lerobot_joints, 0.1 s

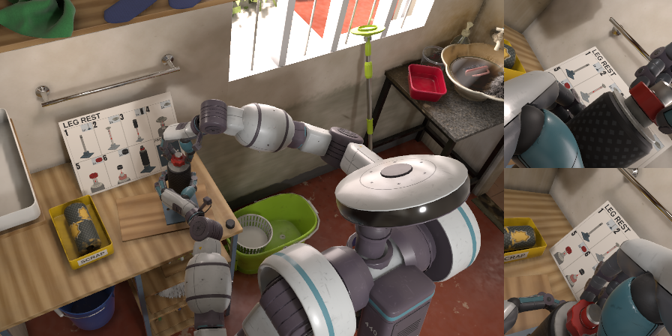R joints 76 15 -62 94 45 -80 33, 724 150 1097, -1 0 -100, 84 55 0, 37, tips 16 28 153, 31 87 154, 5 84 154. L joints 15 19 -20 111 -34 -38 136, 728 150 988, 83 -54 -15, -55 -84 1, 69, tips 29 -11 153, 32 -99 155, 7 -101 154. Torso joints 549. Base. Camera -284 595 2348, 52 -39 -76, -52 -85 8
{"right_j1.pos": 76.3, "right_j2.pos": 15.2, "right_j3.pos": -62.0, "right_j4.pos": 93.7, "right_j5.pos": 45.4, "right_j6.pos": -79.7, "right_j7.pos": 33.0, "right_grip.pos": 31, "right_thumb_x.pos": 15.6, "right_thumb_y.pos": 28.3, "right_thumb_z.pos": 152.7, "right_index_x.pos": 31.0, "right_index_y.pos": 86.5, "right_index_z.pos": 154.2, "right_middle_x.pos": 5.5, "right_middle_y.pos": 84.3, "right_middle_z.pos": 154.1, "left_j1.pos": 15.3, "left_j2.pos": 18.7, "left_j3.pos": -20.1, "left_j4.pos": 110.6, "left_j5.pos": -33.5, "left_j6.pos": -38.2, "left_j7.pos": 135.5, "left_grip.pos": 58, "left_thumb_x.pos": 28.8, "left_thumb_y.pos": -11.0, "left_thumb_z.pos": 153.5, "left_index_x.pos": 31.6, "left_index_y.pos": -99.3, "left_index_z.pos": 154.6, "left_middle_x.pos": 6.8, "left_middle_y.pos": -101.0, "left_middle_z.pos": 154.2, "t1.pos": 548.6, "forward.pos": 0.0, "left.pos": 0.0, "turn_left.pos": 0.0}

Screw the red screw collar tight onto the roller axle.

{"right_j1.pos": 76.4, "right_j2.pos": 14.7, "right_j3.pos": -62.1, "right_j4.pos": 93.8, "right_j5.pos": 43.2, "right_j6.pos": -81.1, "right_j7.pos": 36.5, "right_grip.pos": 18, "right_thumb_x.pos": 29.1, "right_thumb_y.pos": 64.2, "right_thumb_z.pos": 141.7, "right_index_x.pos": 29.0, "right_index_y.pos": 65.1, "right_index_z.pos": 147.6, "right_middle_x.pos": 6.0, "right_middle_y.pos": 71.9, "right_middle_z.pos": 149.6, "left_j1.pos": 15.3, "left_j2.pos": 18.7, "left_j3.pos": -20.2, "left_j4.pos": 110.1, "left_j5.pos": -33.1, "left_j6.pos": -38.3, "left_j7.pos": 135.5, "left_grip.pos": 45, "left_thumb_x.pos": 23.8, "left_thumb_y.pos": -48.6, "left_thumb_z.pos": 147.3, "left_index_x.pos": 29.1, "left_index_y.pos": -74.6, "left_index_z.pos": 149.7, "left_middle_x.pos": 6.6, "left_middle_y.pos": -87.6, "left_middle_z.pos": 152.2, "t1.pos": 547.8, "forward.pos": 0.0, "left.pos": 0.0, "turn_left.pos": 0.0}
